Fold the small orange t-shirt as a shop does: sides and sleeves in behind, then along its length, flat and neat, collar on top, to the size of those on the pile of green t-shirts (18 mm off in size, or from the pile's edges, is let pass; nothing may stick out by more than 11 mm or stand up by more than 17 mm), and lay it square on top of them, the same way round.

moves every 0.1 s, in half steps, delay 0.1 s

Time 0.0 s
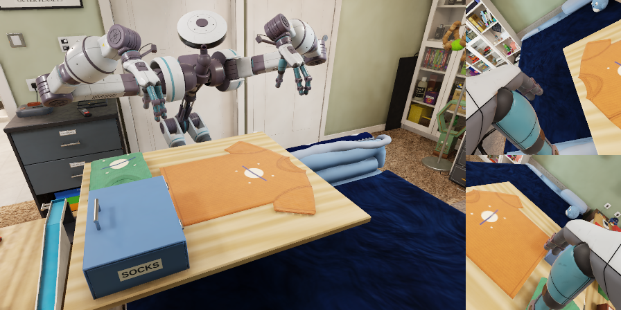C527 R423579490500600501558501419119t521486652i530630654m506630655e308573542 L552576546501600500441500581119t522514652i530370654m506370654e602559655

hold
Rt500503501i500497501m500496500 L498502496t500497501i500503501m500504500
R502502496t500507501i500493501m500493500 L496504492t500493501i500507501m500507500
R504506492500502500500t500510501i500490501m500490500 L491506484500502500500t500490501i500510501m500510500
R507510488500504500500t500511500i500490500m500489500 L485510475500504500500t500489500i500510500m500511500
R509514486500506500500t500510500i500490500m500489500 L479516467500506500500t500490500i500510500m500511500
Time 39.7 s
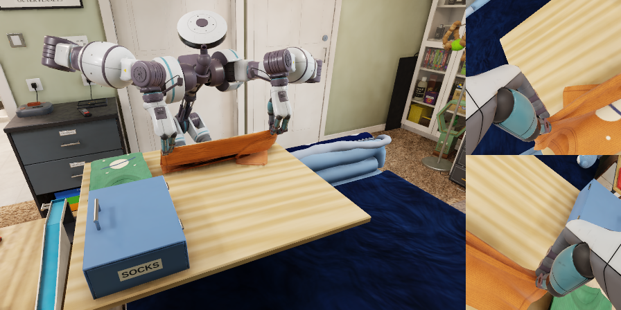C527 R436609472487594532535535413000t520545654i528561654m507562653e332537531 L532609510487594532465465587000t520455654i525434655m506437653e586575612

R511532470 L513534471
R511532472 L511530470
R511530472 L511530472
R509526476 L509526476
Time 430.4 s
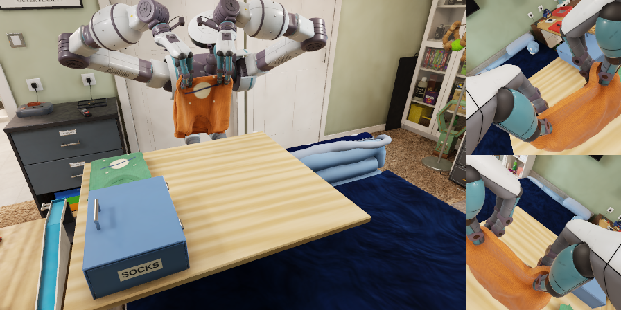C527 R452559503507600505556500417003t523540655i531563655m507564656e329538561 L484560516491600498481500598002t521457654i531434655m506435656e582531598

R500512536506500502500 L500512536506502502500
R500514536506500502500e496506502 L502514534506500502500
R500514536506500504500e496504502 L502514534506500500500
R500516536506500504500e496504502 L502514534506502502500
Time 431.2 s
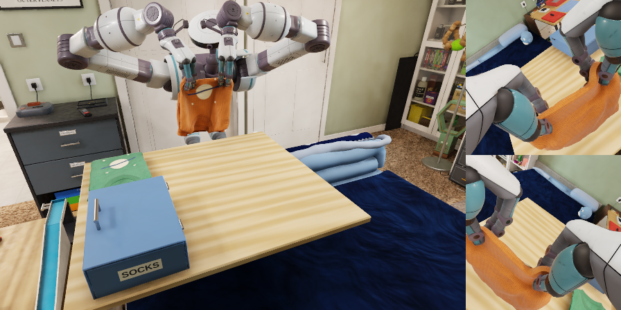C527 R452565518505599512556508417003t523540655i531563655m507564656e326539563 L484565531488599506483492598002t521457654i531434655m506435655e588534602

R500522536506500502500 L500522538506500502500
R500524538506498504500 L502524538508500502500
R500528538508498504500 L502526536508500502500
R500530534508500502500 L501526532506500502500
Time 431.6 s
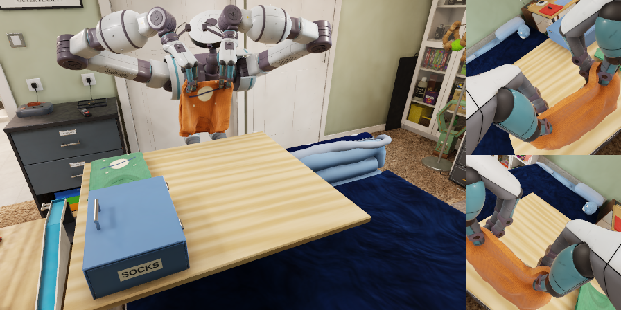C527 R452569526503599516555512418003t523540655i531563655m507564656e325540564 L484570539487599510483488598002t521457654i531434655m506436655e591535604

R499532530506500502500 L501528530506500502500
R499532524506500502500 L501530526506500502500
R499530518506500502500 L501530518506500502500
R502532508506500502500e500512492 L502530508506500502500e508512502
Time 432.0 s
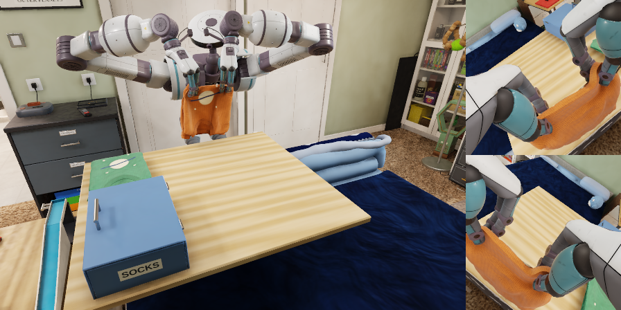C527 R452576533501598520555516418003t523540655i531563655m507564655e324541564 L484576545485598514483484597002t521457654i531434655m506436655e594538605

R502532498504498502500 L502532498
R505534488504498502500 L505534488504500500500
R507536480504500502500 L509536480504500500500
R509534474 L511534474504500502500
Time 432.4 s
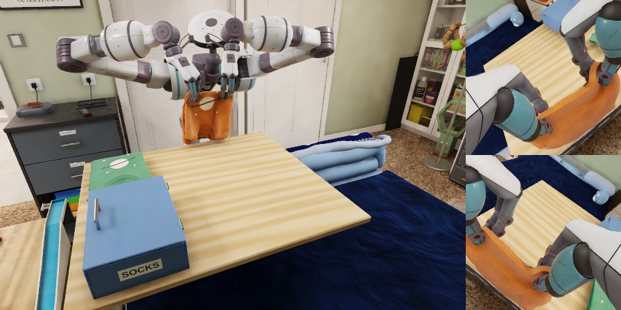C527 R452582533500597523555519419003t523540655i531563655m507564655e325543562 L484583546484597517483481597002t521457654i531434655m506436655e595541605

R511532470502500502500 L513530471
R513528471504500502500 L513526469504500502500
R511524468 L513522469
R512520466504500502500 L514520467504500502500e504516496
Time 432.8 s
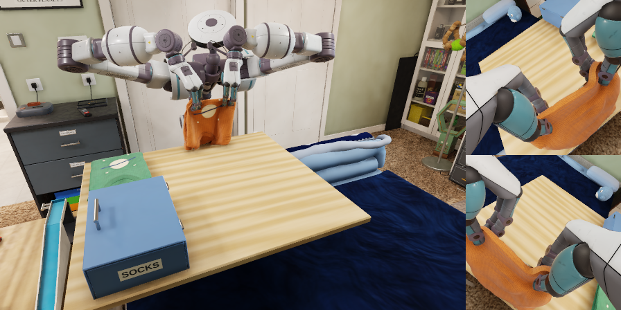C527 R455589528499597526555522419003t523540655i531563655m507564655e328543559 L486589540483597519483478596002t521457654i531434655m506436655e596547603

R514518467 L514516465e500514494
R516516465504498502500 L516512463504500500500e500510494
R516514463504498502500 L516512463504500502500
R514514461504500502500e523498479 L516514461504500502500
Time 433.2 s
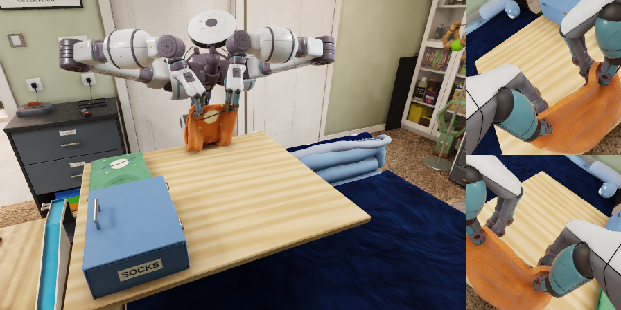C527 R457593521498596529555525420003t523540655i531563655m507564655e332542556 L489593534482596522484475595002t521457654i530434655m506436655e596550601

R514514461504500502500e521502479 L516514461504500502500
R514516463504500502500 L516514461504500502500
R514516465504500502500 L516514463504500502500
R514516467504500502500 L516516467504500502500
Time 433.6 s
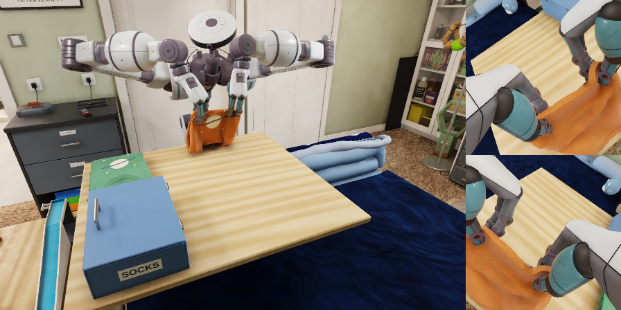C527 R460595513496595532554528421003t523540655i531563655m507564655e337541551 L492596526481595525484471595002t521457654i530434655m506436655e595553599

R514518467504500502500 L516516467504500502500
R514518467504500502500 L513516469504500500500
R511516468504500502500 L511516468504500500500e496510492
R509516472504500502500 L511516470504498502500e496506494
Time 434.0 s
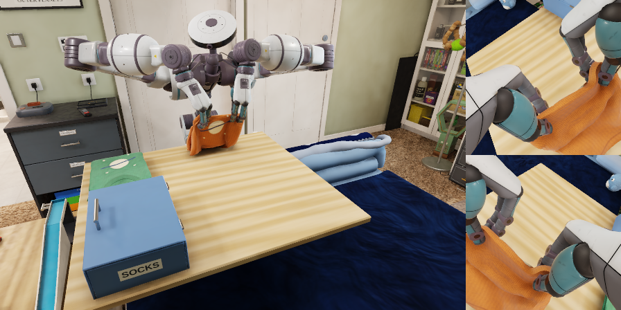C527 R463599506495594535554532422003t523540655i531563655m507564655e342540547 L495599519479594529485468594002t521457654i530434655m506436655e594557597

R509516476504500500500 L511514474504498502500
R509514478504500500500 L511512478504500502500
R507510480504500502500 L509510480
R505510484 L507508484502500500500
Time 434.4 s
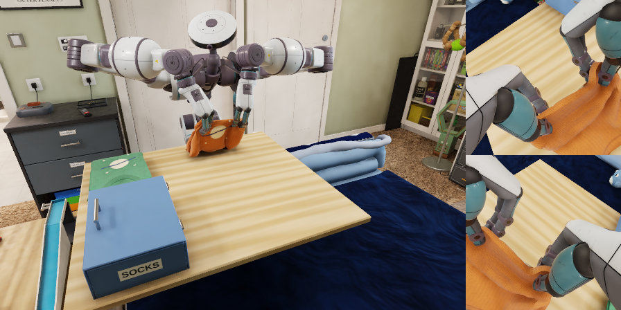C527 R465602501495592538553535423003t523540655i531563655m507564655e346541544 L497602514478592532485465592002t521457654i530434655m506436655e593559595

R505506488 L507506488
R502504492 L504504490
L502502494500500500500
R500500498502500500500
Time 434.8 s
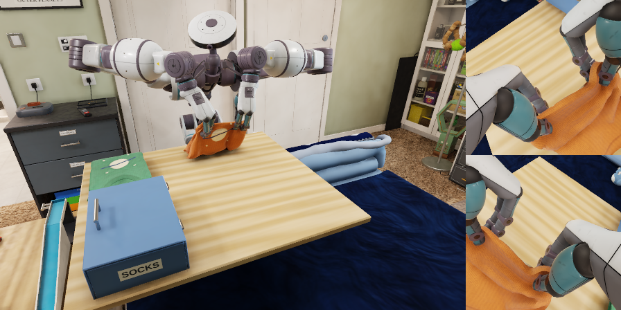C527 R466603499494592539553536423003t523540655i531563655m507564655e349541543 L498604511478592533485464592002t521457654i530434655m506436655e592560594

hold
hold
hold
R500504496500498502500 L502500496502500502500
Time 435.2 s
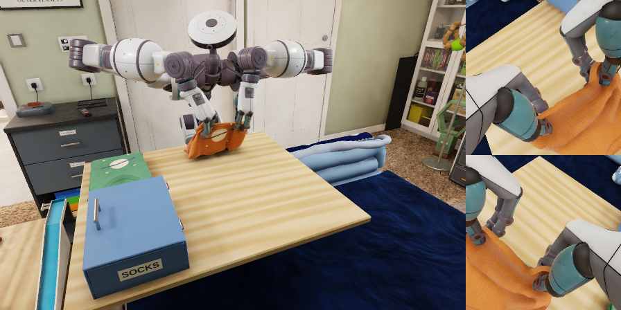C527 R466603498494592540553537423003t523540655i531563655m507564655e349541543 L498604511478592533485464592002t521457654i530434655m506436655e592560594

R500506492 L502502492
R505510486 L507508486502500502500
R507514480502500502500 L509514480504500502500
R509516474504500502500 L511516474504500502500
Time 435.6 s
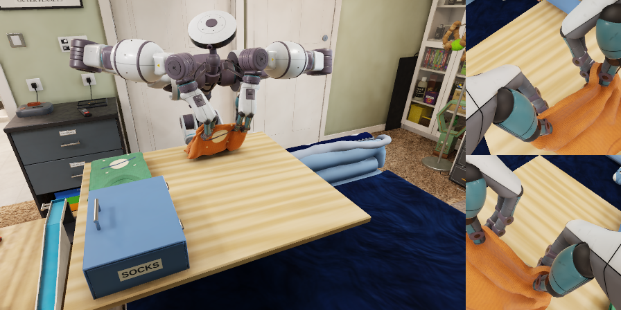C527 R467605496493591540553537424003t523540655i531563655m507564655e350541542 L499605509477591534485462591002t521457654i530434655m506436655e592561593

R511518468506500502500 L513518469504500502500
R512520466 L514520467506500502500
R513522469504500502500 L513522469506500502500e489508487
R511524468506500502500e531512477 L513522469506500502500
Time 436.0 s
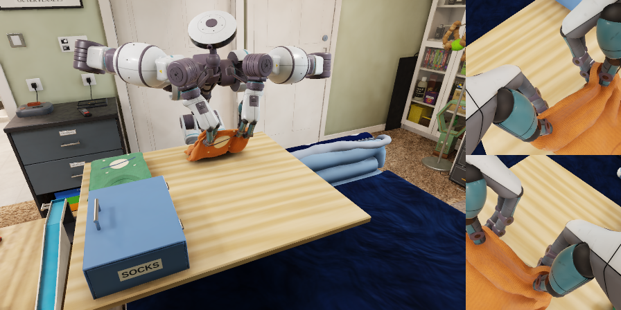C527 R469608490492590543552540425003t523540655i531563655m507564655e355541538 L501609503475589537486458590002t521457654i530434655m506436655e590564591

R511522468506498502500e531516477 L513520469504500502500
R511526470506498504500e531516479 L513526469504500502500
R511522468504500504500 L513524469504500502500
R511524470504500502500 L513524471506500502500
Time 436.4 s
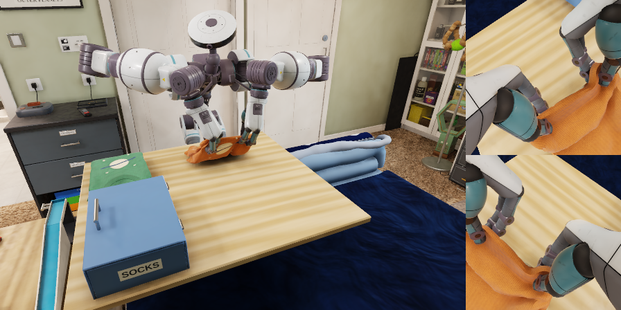C527 R472613484490588547552545427003t523540655i531563655m507564655e362544534 L504613497474588541487455588002t521457654i530434655m506436655e587567588

R511524472506500502500 L513524473506500502500
R511526470506500502500 L511524472506500502500
R511526470506500502500 L511526472506500502500
R509528472506500502500 L511528472506500502500
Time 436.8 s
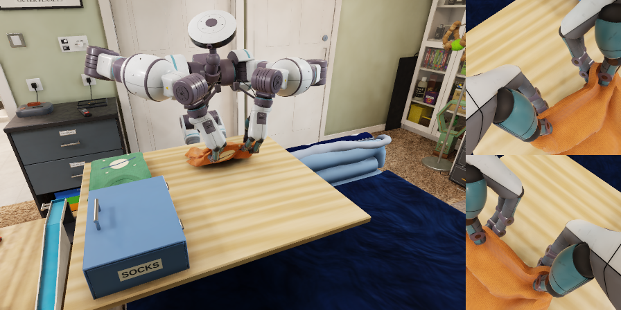C527 R474618478489585551551549429003t523540655i531563655m507564655e369546530 L506618491473585545488451586002t521457654i530434655m506436655e584570584

R509526472506500502500 L513526473506500502500
R509526472504500504500 L513524473506500502500
R511522472504500504500 L511524472504500502500e481510483
R509520476504500502500 L511520474504500502500e483504487
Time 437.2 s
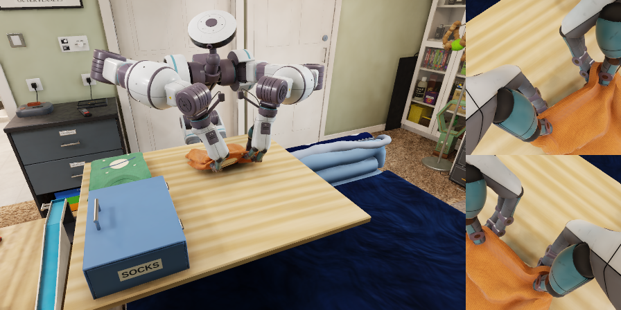C527 R477623472487583554550553431003t523540655i531563655m507564655e376549527 L508623485471582549489447584002t521457654i530434655m506436655e580574581

R509516478 L509516478
R505512484 L505510484
R502508490 L504506490
L504502496500498500500
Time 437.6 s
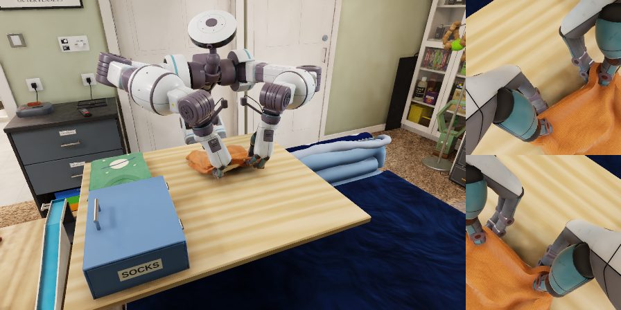C527 R478627468487582556550554432003t523540655i531563655m507564655e381551524 L510627481470581550490445583002t521457654i530434655m506436655e577576578

hold
hold
R500500498502498500500
hold
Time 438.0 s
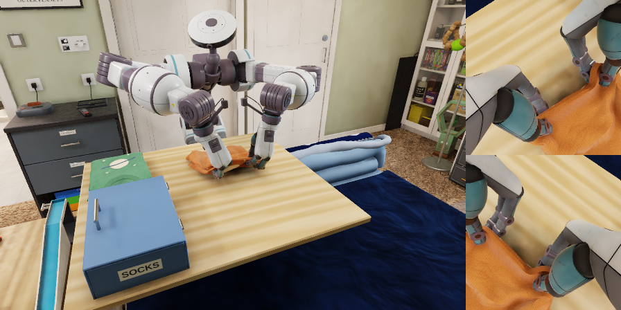C527 R478627468487582555550554432003t523540655i531563655m507564655e381551524 L510627481470581550489445583002t521457654i530434655m506436655e577576578

hold
R498500500500500502500
Rt502532488i498485493m499493495 L500498500t503471489i499515493m501508495
Rt500510495i499508501m498510499 L502498498t501493496i499495499m500491499
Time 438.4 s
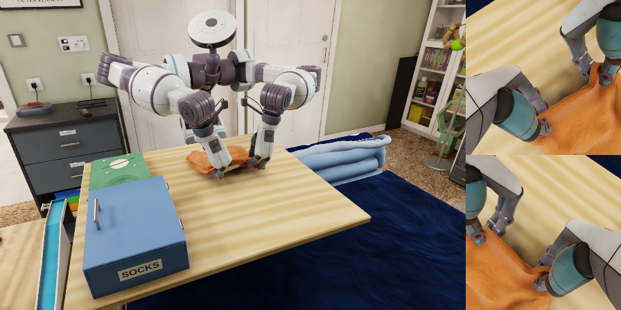C527 R478627468486582556550555433003t523540655i531563655m507564655e382552524 L510627481470581550489445583002t521457654i531434655m506436655e577576578

R500498500500502500500t499486498i499524501m499526500 L504496496500502498500t500519499i499478501m500471501
R500496498t499473499i500532499m500531501 Lt500526500i499474501m500469501
R500496496t499470500i500529498m501522500 L500496498t499530500i499479499m500478499
R502496498t500485499i500516498m500513499 L500496498t500514500i500484499m500489499
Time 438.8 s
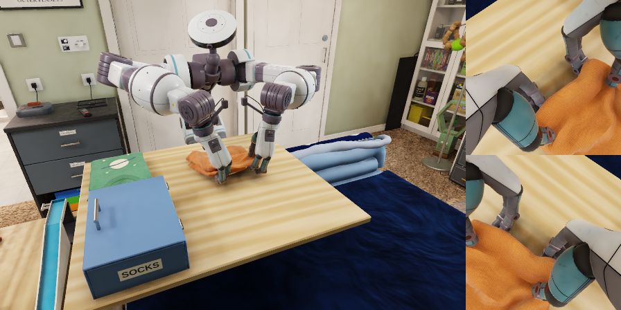C527 R478626468487582556549555432046t521524654i530590655m505591655e382551524 L511626480471582550489445583045t522475654i530411656m506407656e576575578

R502496498498498500500t500497500i500505500m500505499 L500494498498500500500i500492499m500496499
R500496498 L500496498
R500494498i500499500 L500496498t500499500
R500494498t500501500 L500496496
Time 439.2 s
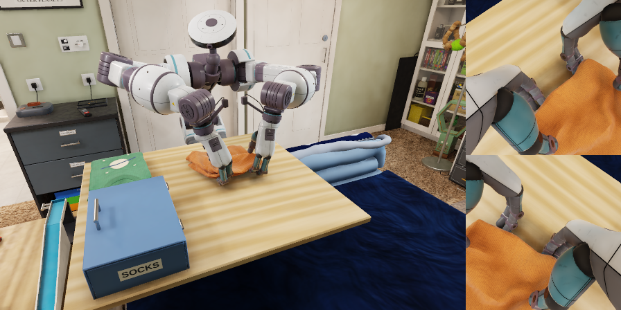C527 R479625467486582555550554432063t521516653i530600655m506599654e382551524 L511625480471582549489446584063t522484654i530401654m506401655e576575578

R502496496 L500494496
R502498496498500500500 L500496498498500500500
R502496498 L502496498
R500494498 L502496498
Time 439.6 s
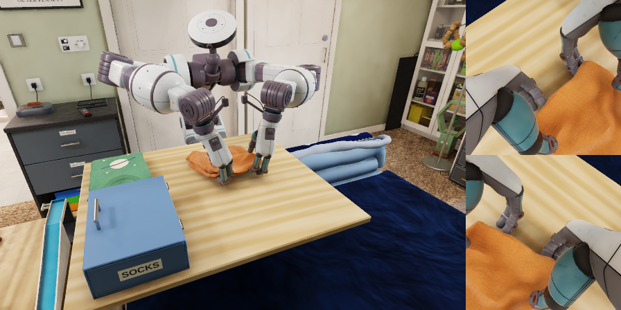C527 R479625466486583555550553432062t521517653i530599654m506599654e383551524 L511624479471583549489447584062t522483653i530401654m506401654e576575577

R500496498 L500494498
R500498496 L500496496
R500496496
R502496498498500498500 L502498498498500500500
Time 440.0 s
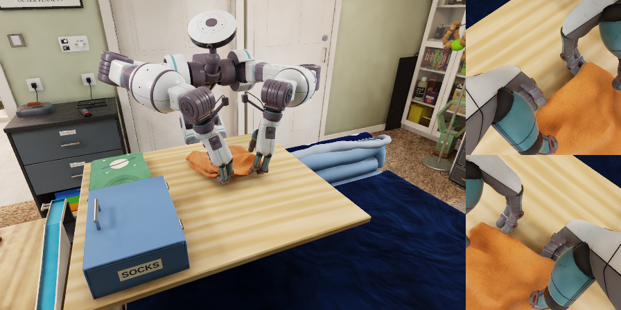C527 R479624466486583554550553431062t521517653i530599654m506599654e383550524 L511623479471583548489447584062t522483653i530401654m506401654e575574577

R502496498 L502496498
R500496498 L502494498
R500496498 L500496498
R500498498 L500498496500500498500
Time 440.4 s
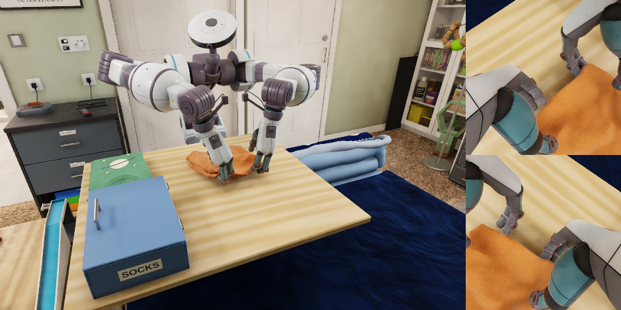C527 R479623465487583554550552431062t521517653i530599654m506599654e383550524 L512623478471583548489448585062t522483653i530401654m506401654e575574577

R500496496498500500500 L500496496498500498500
R500492496 L502492498
R500486496496502500500 L504486498496498498500
R500478496494502500500 L506478496494498498500
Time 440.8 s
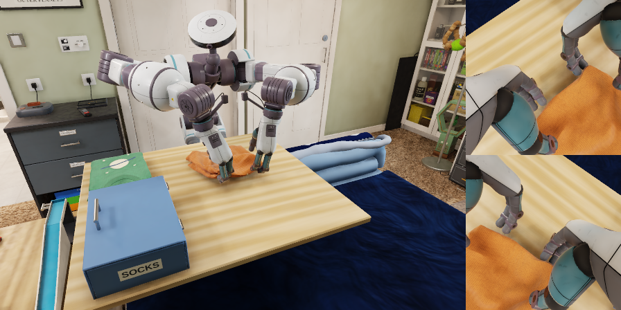C527 R479622465487584553550551430062t521517653i530599654m506599654e383550524 L512621478472584547488449585062t522483653i530401654m506401654e575573577

R498470494492502498500 L506472496492498496500
R498464496490504498500 L506466498492496494500
R496462498488504497500 L504462502490496494500e510470510
R494462500488502495500 L506462504488498493500e515468517
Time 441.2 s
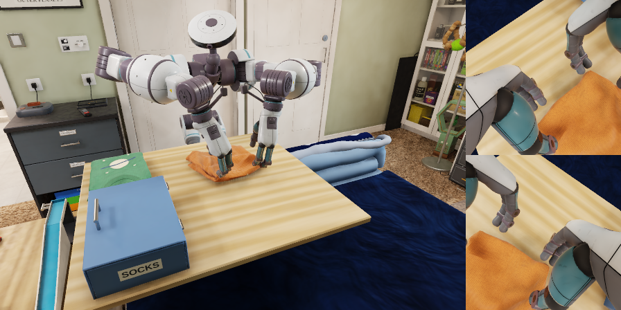C527 R479615463489587548549546426062t521517653i530599654m506599654e381546526 L513615477474587541485454587062t522483653i530401654m506401654e576570578

R492464504486502495500 L506464510488498493500
R488466509486502495500 L501466514488498493500
R485466517486502495500e457484520 L497466524488498493500
R481466525486502495500e451488522 L497466532488498493500
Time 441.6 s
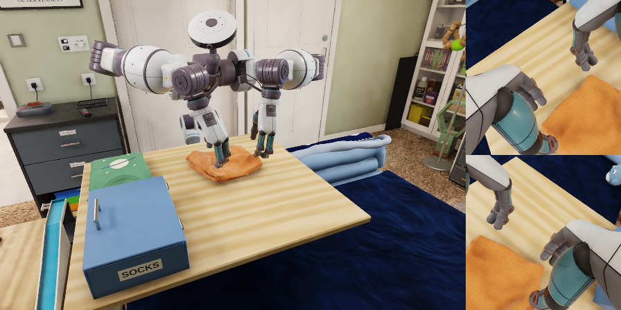C527 R477608464493592539549537421062t521517653i530599654m506599654e375542529 L514608479478592533481463591062t522483653i530401654m506401654e580564582

R478468533486500497500 L492468540488498493500
R476470539488500497500 L492472544488500493500
R478476541488500495500 L490474546488500495500
R476480543488502495500 L490480548488498495500e527478531
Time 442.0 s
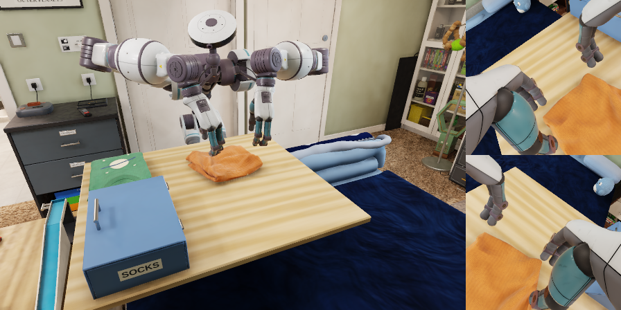C527 R473602471496595529549528418062t521517653i530599654m506599654e364539535 L513602487482595524479472594062t522483653i530401654m506401654e586559588

R476486543490502498500 L486486547490498494500
R478490541490502498500 L486490545492500494500
R480494539490500498500 L488494542492500496500
R480498539492500498500 L488498542492498496500
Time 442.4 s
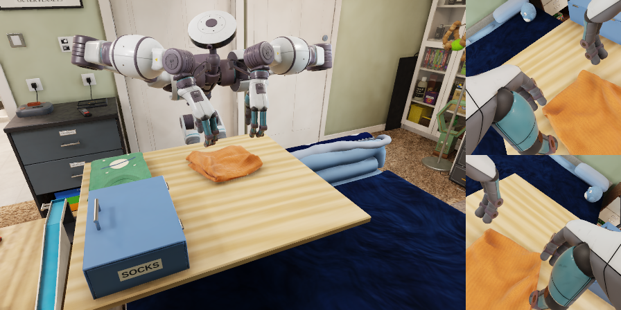C527 R468599479498598521549519415062t521517653i530599654m506599654e353538541 L510599496486598516477481595062t522483653i530401654m506401654e591556594

R482500539492502498500 L488502542494498496500
R480500539492502498500 L486502543494498496500e511484519
R480504541494502500500 L486502543494498496500
R480502543494502500500 L484502545494498496500
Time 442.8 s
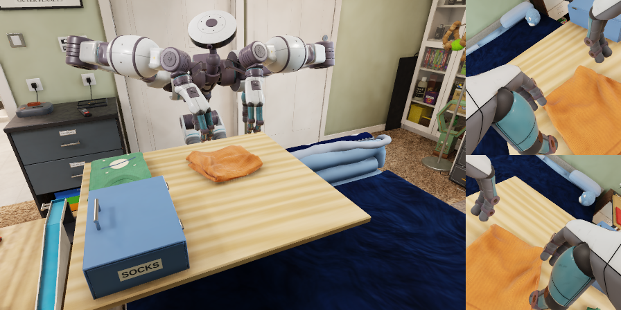C527 R464599487500599515548513413062t521517653i530599654m506599654e345538547 L507599505489599510475487596062t522483653i530401654m506401654e595554599

R480506543494502500500e465518518 L486506543496500496500
R482506541494500498500e465520518 L484506541496500498500
R484508535496500498500 L484506537496498498500
R487506531 L487506531
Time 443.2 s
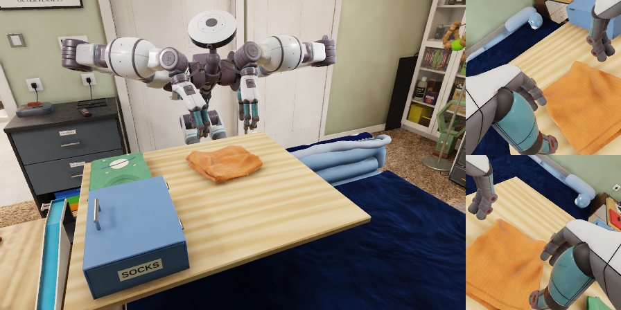C527 R460600496501600510547508412062t521517653i530599654m506599654e337541551 L504600514491599506474492596062t522483653i530401654m506401654e597552602

R491506526498502500500 L491506524498500498500
R493504516 L495506516
R498504508 L498504510
hold
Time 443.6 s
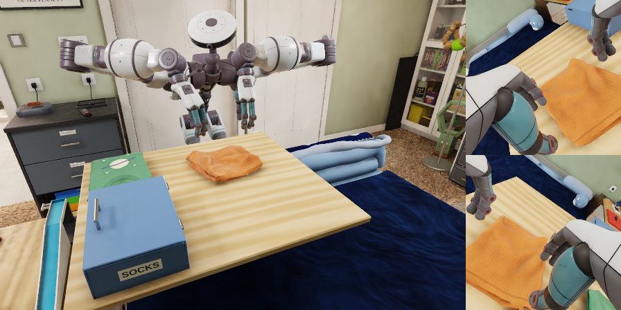C527 R458601501502600508546506412062t521517653i530599654m506599654e333543554 L502601518492600504473494596062t522483653i530401654m506401654e598552603

hold
hold
R492498500 L494500500500498500500t500496500i500503500m500504500
R484498497 L488502499t500493500i500507500m500507500
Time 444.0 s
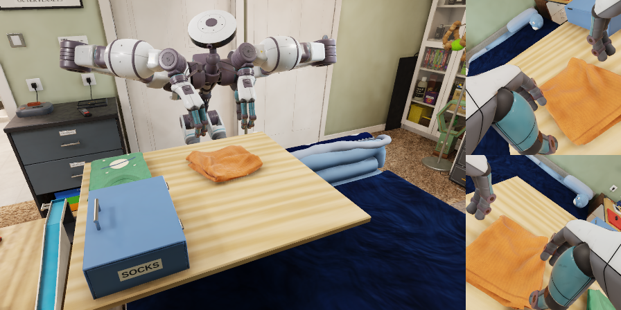C527 R458601501502600508547507412062t521517653i530599654m506599654e333543554 L502601519492600505473493596062t522483653i530401654m506401654e598552603

R472498495500498502500 L478504501498498498500t500490500i500510500m500510500
R462498492 L470506501498498496500t500499500i500502500m501500500
R456498492498498502500 L464510500498496496500t500493499i500504500m500502500e473486475
R454496490498498502500 L460512500498494496500t499500500i500501500m500502500e467486470
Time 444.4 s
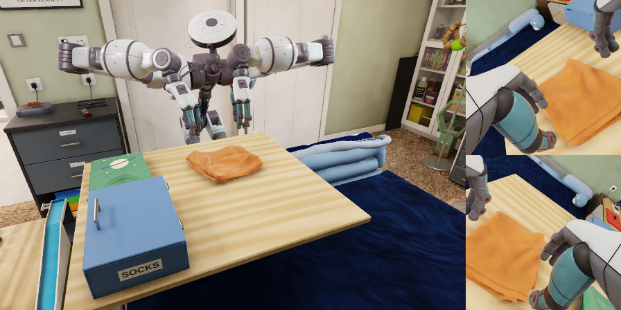C527 R452601500501600508547507412062t521517653i530599654m506599654e329545556 L498602519494600503471495596048t522476653i530408654m506407655e595551600

R452496490 L458516500496496496500t500497500i500504500m500505500e465490468
R454496490500498502500 L460518500496496496500t500497500i500504500m500505500e467496468
R454496492500498504500 L462520500496496496500t501490498i500506499m500503499e463494468
R454496492 L464522500498494496500t500499500i500501500m500501500
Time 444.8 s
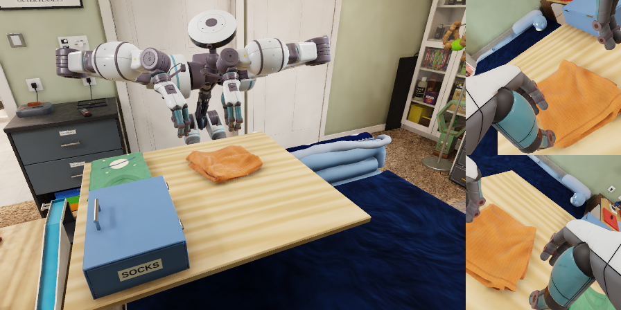C527 R442600498499600507549507413062t521517653i530599654m506599654e323550561 L489606518497600501468498595039t522472653i530413654m506413655e588549594

R454496490498498502500 L466522498496494496500t500501500m500501500
R454496490498498504500 L466524498496496496500t500494499i500504499m500503499
R456496490 L468526501496496496500t500501500i500500501m500501500
R460496492 L472526501496496496500t500497500i500502500m500501500
